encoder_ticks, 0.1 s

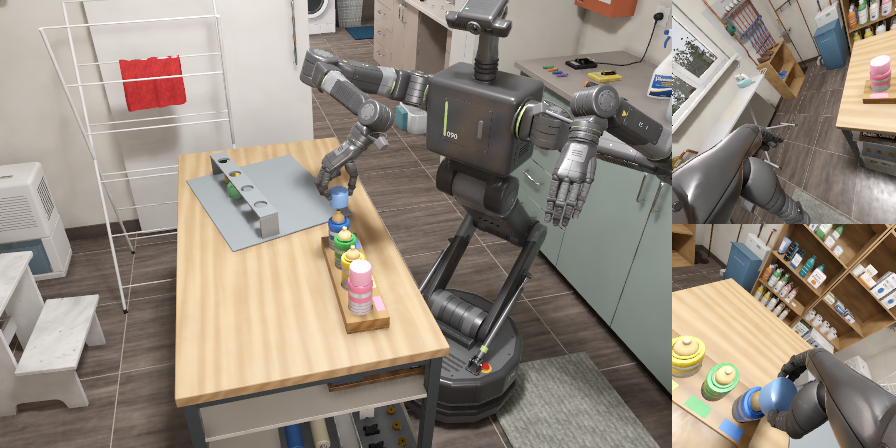R joints 114 29 -103 109 -109 94 -71, 488 -117 206, 0 0 -100, 86 -52 0, 43, tips 15 17 125, 23 74 126, 5 76 125, -10 42 56, -22 42 51. L joints 96 88 -54 126 84 -98 48, 350 396 317, 0 0 -100, -97 -25 0, 96, tips 15 12 123, 21 -106 124, 4 -106 125, -13 -107 122, -28 -104 102. Torso joints 278. Base. Camera 1399 759 950, -60 -58 -55, -69 72 -2
3346,2380,874,3291,812,3116,1244,43,15,17,125,23,74,126,5,76,125,-10,42,56,-22,42,51,3141,3054,1436,3479,3006,933,2593,96,15,12,123,21,-106,124,4,-106,125,-13,-107,122,-28,-104,102,278,0,0,2048

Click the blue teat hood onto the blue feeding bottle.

3335,2375,867,3289,802,3110,1251,29,21,66,104,21,48,118,6,50,116,-10,43,56,-21,41,51,3141,3054,1436,3479,3006,933,2593,96,15,12,123,21,-106,124,4,-106,125,-13,-107,122,-28,-104,102,278,0,0,2048
